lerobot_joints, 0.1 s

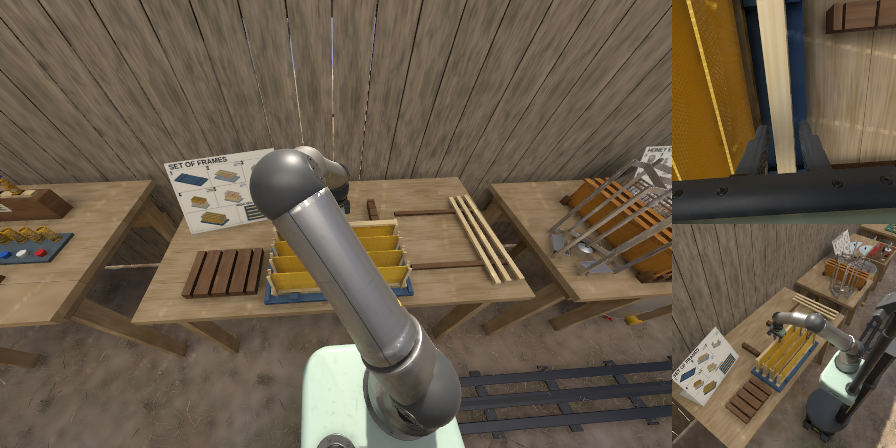R joints -49 44 -49 106 43 51 68, 531 111 129, 0 0 -100, 100 1 0, 31. Torso joints 572. Base. Camera 9 145 761, 64 -4 -77, -6 -100 0
{"j1.pos": -48.9, "j2.pos": 44.0, "j3.pos": -49.1, "j4.pos": 106.0, "j5.pos": 43.1, "j6.pos": 50.8, "j7.pos": 68.3, "grip.pos": 28, "t1.pos": 572.0, "forward.pos": 0.0, "left.pos": 0.0, "turn_left.pos": 0.0}

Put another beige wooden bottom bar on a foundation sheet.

{"j1.pos": -49.1, "j2.pos": 43.7, "j3.pos": -49.4, "j4.pos": 106.0, "j5.pos": 42.7, "j6.pos": 51.1, "j7.pos": 68.5, "grip.pos": 28, "t1.pos": 572.1, "forward.pos": 0.0, "left.pos": -0.1, "turn_left.pos": 0.0}
